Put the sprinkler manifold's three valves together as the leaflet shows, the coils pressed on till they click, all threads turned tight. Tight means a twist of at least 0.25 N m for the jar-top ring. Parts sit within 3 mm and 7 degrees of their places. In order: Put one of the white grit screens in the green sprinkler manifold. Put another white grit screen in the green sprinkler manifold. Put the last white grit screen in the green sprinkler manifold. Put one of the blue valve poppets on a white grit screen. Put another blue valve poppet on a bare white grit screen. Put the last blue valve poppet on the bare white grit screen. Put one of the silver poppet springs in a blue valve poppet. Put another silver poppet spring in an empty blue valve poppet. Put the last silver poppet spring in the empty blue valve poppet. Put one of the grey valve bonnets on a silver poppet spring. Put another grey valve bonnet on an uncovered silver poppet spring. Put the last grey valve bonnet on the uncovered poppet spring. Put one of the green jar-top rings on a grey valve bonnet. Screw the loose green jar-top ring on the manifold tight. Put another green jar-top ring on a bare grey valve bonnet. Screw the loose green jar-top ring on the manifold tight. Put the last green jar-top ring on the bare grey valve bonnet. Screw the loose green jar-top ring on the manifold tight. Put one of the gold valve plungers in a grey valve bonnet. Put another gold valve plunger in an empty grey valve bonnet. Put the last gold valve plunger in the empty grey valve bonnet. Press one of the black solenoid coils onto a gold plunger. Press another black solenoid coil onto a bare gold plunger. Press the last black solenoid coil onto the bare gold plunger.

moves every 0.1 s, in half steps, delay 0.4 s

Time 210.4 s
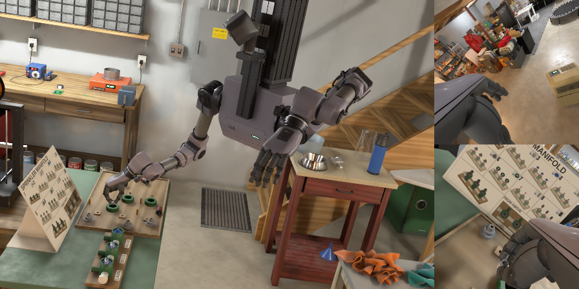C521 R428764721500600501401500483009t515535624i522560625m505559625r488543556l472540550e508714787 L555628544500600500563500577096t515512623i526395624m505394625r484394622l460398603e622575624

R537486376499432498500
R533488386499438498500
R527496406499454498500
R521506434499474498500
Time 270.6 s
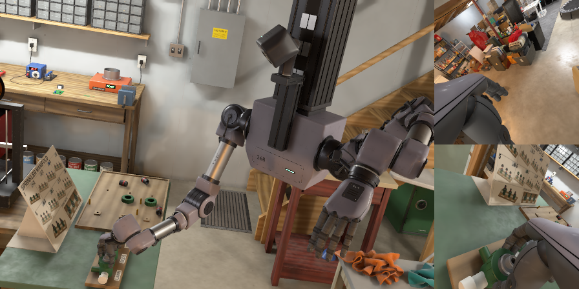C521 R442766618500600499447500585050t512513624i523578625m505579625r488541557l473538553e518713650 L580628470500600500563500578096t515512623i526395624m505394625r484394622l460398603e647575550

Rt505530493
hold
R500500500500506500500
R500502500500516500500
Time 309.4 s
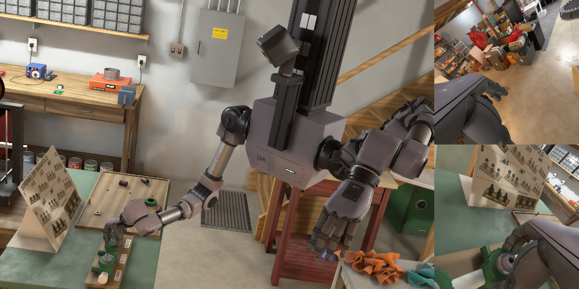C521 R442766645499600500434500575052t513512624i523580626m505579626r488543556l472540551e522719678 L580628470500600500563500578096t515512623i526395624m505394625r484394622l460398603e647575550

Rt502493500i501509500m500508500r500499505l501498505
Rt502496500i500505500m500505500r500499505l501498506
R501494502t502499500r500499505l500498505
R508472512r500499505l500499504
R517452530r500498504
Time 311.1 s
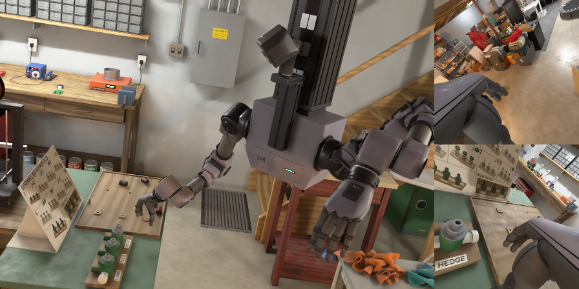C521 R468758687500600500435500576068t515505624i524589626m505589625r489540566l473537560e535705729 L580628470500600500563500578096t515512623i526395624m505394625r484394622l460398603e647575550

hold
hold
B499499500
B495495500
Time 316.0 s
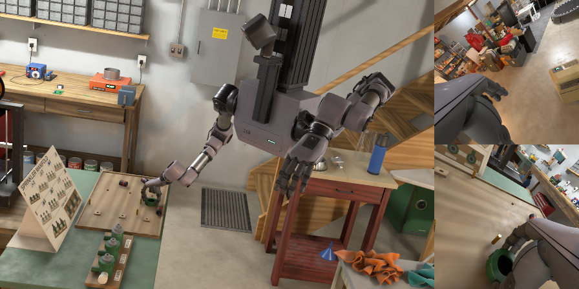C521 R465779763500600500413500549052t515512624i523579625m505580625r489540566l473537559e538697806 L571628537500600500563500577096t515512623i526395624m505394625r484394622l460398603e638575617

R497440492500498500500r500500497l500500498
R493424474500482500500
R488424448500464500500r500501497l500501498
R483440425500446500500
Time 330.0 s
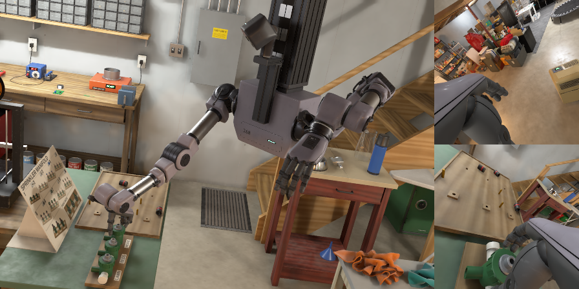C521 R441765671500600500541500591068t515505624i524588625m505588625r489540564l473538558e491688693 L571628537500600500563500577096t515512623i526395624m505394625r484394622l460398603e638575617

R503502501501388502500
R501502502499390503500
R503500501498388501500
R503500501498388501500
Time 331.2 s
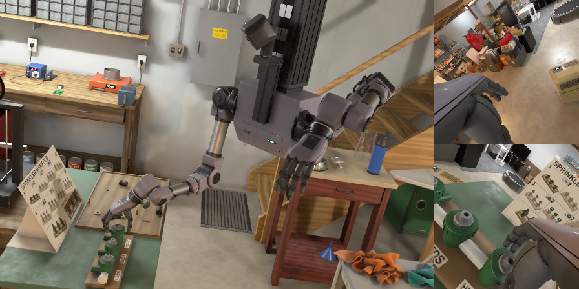C521 R442765671501600501405501469067t515505624i524588625m505588625r489540566l473538559e525720732 L571628537500600500563500577096t515512623i526395624m505394625r484394622l460398603e638575617

R501498502499388498500
R498498501499390498500
R497496499498390497500
R498498501498390497500
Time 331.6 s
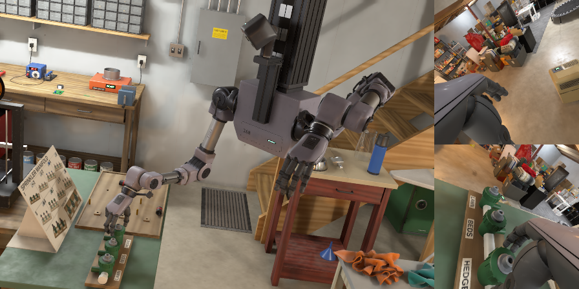C521 R442765671499600501454501411067t515505624i524588625m505588625r489540566l473538559e513719746 L571628537500600500563500577096t515512623i526395624m505394625r484394622l460398603e638575617

R498498501499388498500
R500498500501390497500
R499498498501388497500
R499496498502390499500
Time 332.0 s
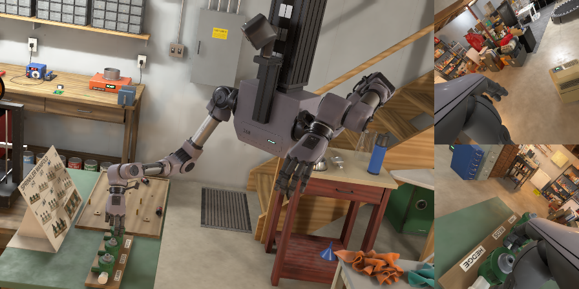C521 R442765671499600501530501405067t515505624i524588625m505588625r489540566l473538559e495713744 L571628537500600500563500577096t515512623i526395624m505394625r484394622l460398603e638575617

R502496499502394499500t500503500i500496500m500496500
R503498498502400499500t500507500i499493500m500493500
R501498497503416501500t500510500i499490500m500490500
R502496499503448501500t500511500i499490500m500494500
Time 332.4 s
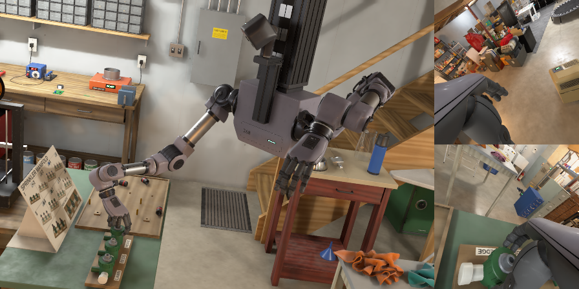C521 R442765671499600499589500454067t515505624i524588625m505588625r489540566l473538559e484702723 L571628537500600500563500577096t515512623i526395624m505394625r484394622l460398603e638575617

R500496500503478501500t500499500i500499500m500499500
Rt501508499i500495500m500496499r500500499l500500499
Rt502519497i499491499m500491498r500500497l500500497
Rt502525495i499487498m500488497
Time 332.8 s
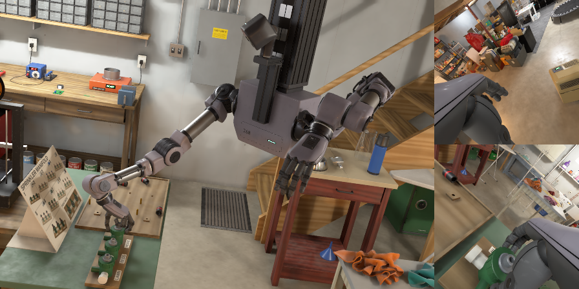C521 R442765671500600499598500520055t515511625i524582625m505582625r489540566l473538559e480686701 L571628537500600500563500577096t515512623i526395624m505394625r484394622l460398603e638575617

R498498501500510500500m500488497r500500497
R498500501500540500500t503526495i499485498m500485497r500500497l500500498
R499500503500572500500l500500498
R499502503500594500500r500500497l500500498
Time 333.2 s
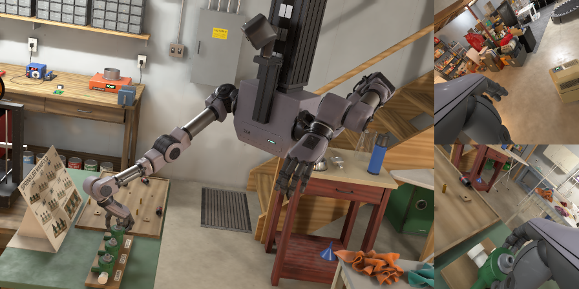C521 R442765671500600500596500529052t514514624i524581626m505580625r489540565l473538558e480683698 L571628537500600500563500577096t515512623i526395624m505394625r484394622l460398603e638575617

R499502503500606500500m500485496r500501497l500501498
R499502503499610498500
R501502502499612498500t504526495i499485498r500501498l500501498
R501502502499610498500
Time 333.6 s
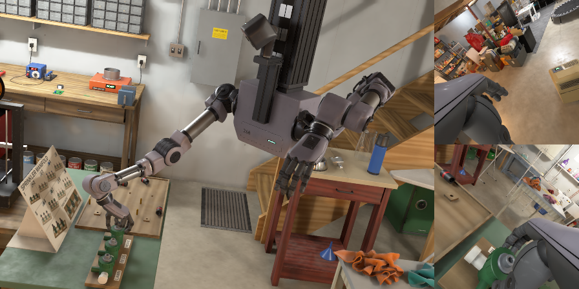C521 R442765671500600500600500504050t514515624i524580625m505580625r489540561l473538555e481691706 L571628537500600500563500577096t515512623i526395624m505394625r484394622l460398603e638575617

R501502502498612501500
R501502502498612501500r500501499l500501499
R501502502498614501500
R500502500498610501500
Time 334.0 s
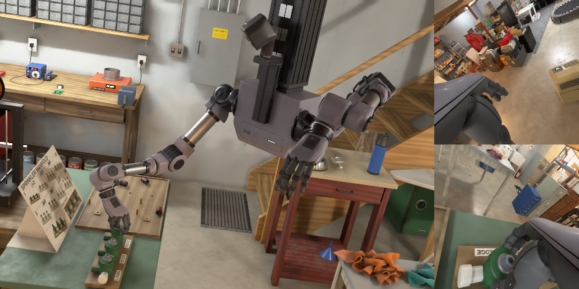C521 R442765671500600501575501434050t514514624i523580625m505579625r488541558l473539553e486706729 L571628537500600500563500577096t515512623i526395624m505394625r484394622l460398603e638575617

R502502499498612501500
R502502499498610501500
R502502499498614501500
R500502500501614502500
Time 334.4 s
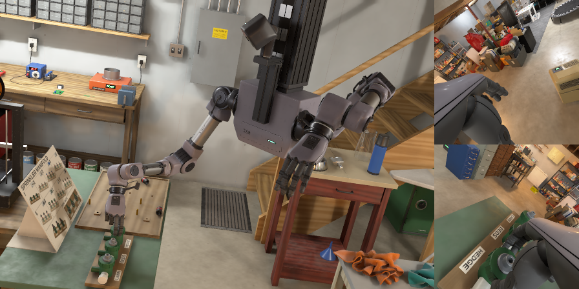C521 R442765671500600501507501400050t515514624i523580625m505579625r488542556l472540551e499715746 L571628537500600500563500577096t515512623i526395624m505394625r484394622l460398603e638575617

R499502498501612502500
R501502497501612502500
R499502498501610502500
R499502498503614501500t501527494m500487497r500501499
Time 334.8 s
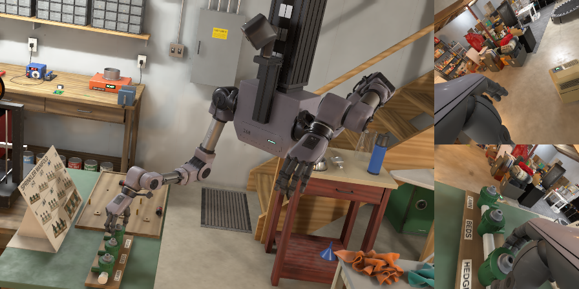C521 R442765671501600500435500424050t515514624i523580625m505579625r488542556l472540551e517720743 L571628537500600500563500577096t515512623i526395624m505394625r484394622l460398603e638575617

R499502498503610501500
R499502498503610501500
R499502498503610501500
R499502498502614499500
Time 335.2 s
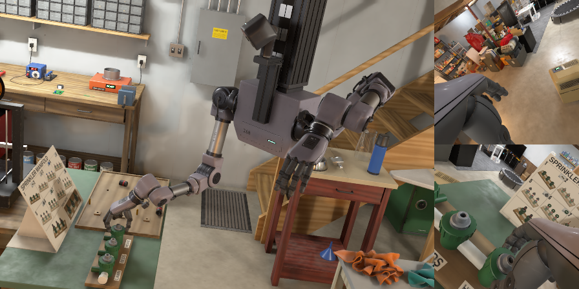C521 R442765671501600499400501494050t515514624i523579625m505578625r488542556l472540551e526719729 L571628537500600500563500577096t515512623i526395624m505394625r484394622l460398603e638575617

R497502499502614499500
R498502501502612499500t506527495i499487498
R498502501502610499500t506525495i499488498m500488497
R498502501501610497500t503511499i500495499m500495499
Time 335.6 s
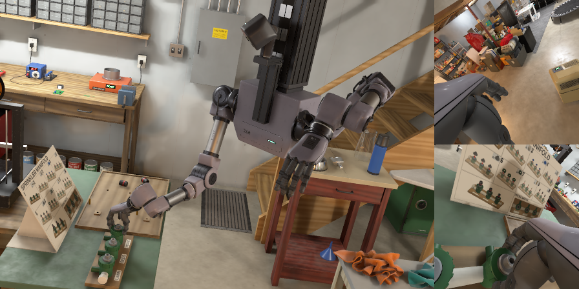C521 R442765671500600499424501565050t513513624i523579625m505578625r488543555l472540551e519713712 L571628537500600500563500577096t515512623i526395624m505394625r484394622l460398603e638575617

R498502501501612497500t499500500i500500501m500500501
R498500501501582497500t499499500i500500501m500500501
R501500502500538500500t500499500i500499500m500499500
R503500501499510498500t501499500i500500499m500499499
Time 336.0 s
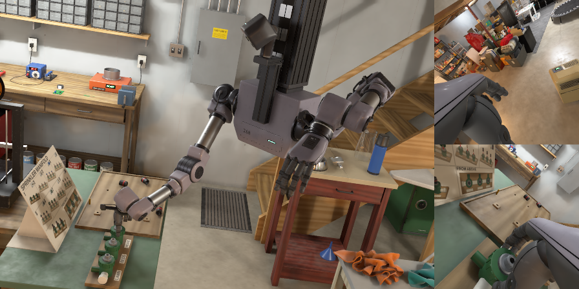C521 R442766671499600500493500600050t513513624i523579625m505579625r488543555l472540551e503701698 L571628537500600500563500577096t515512623i526395624m505394625r484394622l460398603e638575617

Rt501498500i500502499m500500499
Rt501494500i501506500m500505500r500499502l500499501
Rt502493500i501508500m500508499r500499505l500499504
Rt502495500i500505500m500507500r500499505l500499504
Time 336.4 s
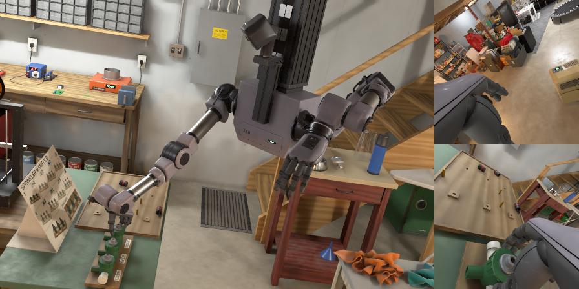C521 R441765671499600500547500588054t511512624i524580626m505582626r488543555l472540551e489686692 L571628537500600500563500577096t515512623i526395624m505394625r484394622l460398603e638575617

R500500500500498500500t502499500m500503500r500499505l500499505
R500502500500468500500r500499505l500499504
R499502498500428500500m500499500r500499504l500499504
R504504500500400500500r500499503
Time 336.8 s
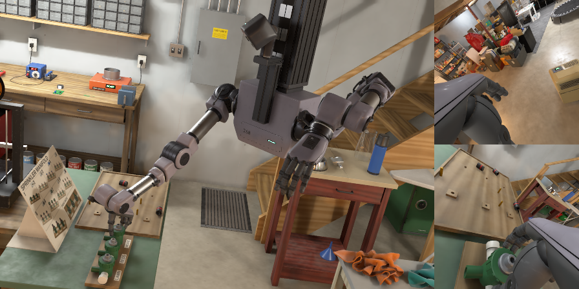C521 R442766671500600500547500588064t513507624i524586625m505586625r488542558l472539553e489686692 L571628537500600500563500577096t515512623i526395624m505394625r484394622l460398603e638575617

R502500499501392502500r500499502
R503500501501388502500
R502500499499388503500
R503502501499390503500
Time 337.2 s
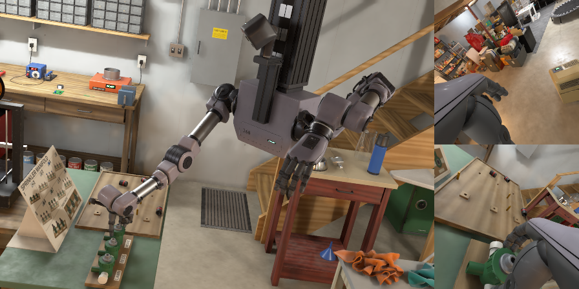C521 R441766671501600500526500597068t515505624i524588625m505589625r489541564l473538558e494692694 L571628537500600500563500577096t515512623i526395624m505394625r484394622l460398603e638575617

R501500502499388503500
R501500502499390503500
R500500500499392503500
R501500502498390501500
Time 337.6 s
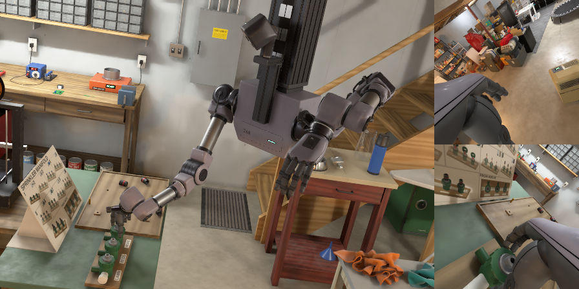C521 R442766670501600500451501587067t515506624i524588625m505588625r489540566l473538560e512708705 L571628537500600500563500577096t515512623i526395624m505394625r484394622l460398603e638575617

R501498502498390501500
R500498500498390501500
R500498500498390501500
R498498501498390501500
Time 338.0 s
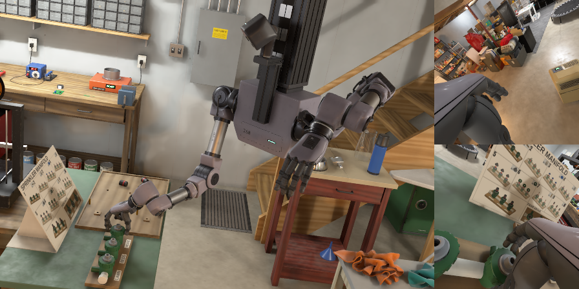C521 R442766671501600500404501527067t515506624i524588625m505588625r489540566l473538560e524717721 L571628537500600500563500577096t515512623i526395624m505394625r484394622l460398603e638575617

R499498503497390499500
R499498503497388499500
R498496501497390499500
R500498500499392498500
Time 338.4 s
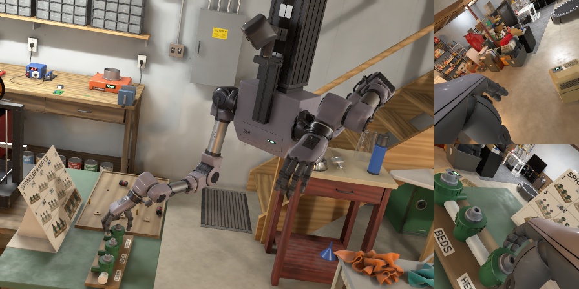C521 R442766671501600501412501452067t515506624i524588625m505588625r489540566l473538560e524721736 L571628537500600500563500577096t515512623i526395624m505394625r484394622l460398603e638575617

R500498500498392497500
R498498501498390497500
R496496500498388497500
R497496499499390498500
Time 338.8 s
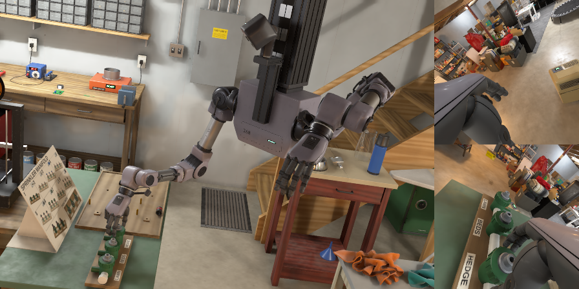C521 R442766671499600501472501404067t515506624i524588625m505588625r489540566l473538560e508718747 L571628537500600500563500577096t515512623i526395624m505394625r484394622l460398603e638575617

R499496498499390498500
R499498498499388498500
R499498498502390499500t500502500i500499500m500499500
R501496497502398499500t500506500i500496500m500496500
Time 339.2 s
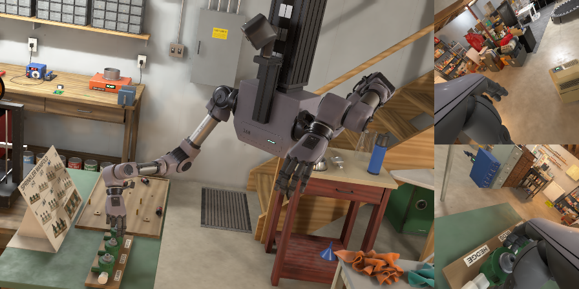C521 R442766672499600501546501411067t515506624i524588625m505588625r489540566l473538560e492711740 L571628537500600500563500577096t515512623i526395624m505394625r484394622l460398603e638575617

R502496499502408499500t500509500i499492500m500492500
R500498500503420501500t500511500i499490500m500490500
R500498500503448501500t500505500i500495500m500490500
R500496500t500499500i500499500m500499500
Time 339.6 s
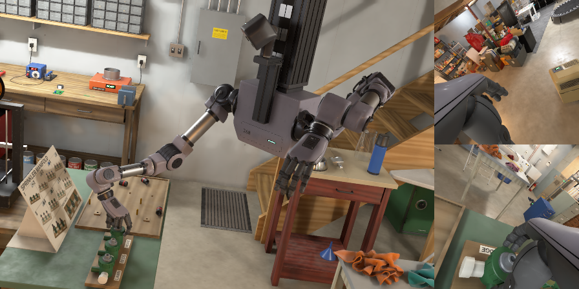C521 R441766671499600499595500469067t515506624i524588625m505588625r489540566l473538560e482699717 L571628537500600500563500577096t515512623i526395624m505394625r484394622l460398603e638575617

Rt500510499i500495500m500497499r500500499l500500499
Rt501520497i499491499m500492498r500500497l500500497
Rt501527495i499487498m500488497
Rr500500497
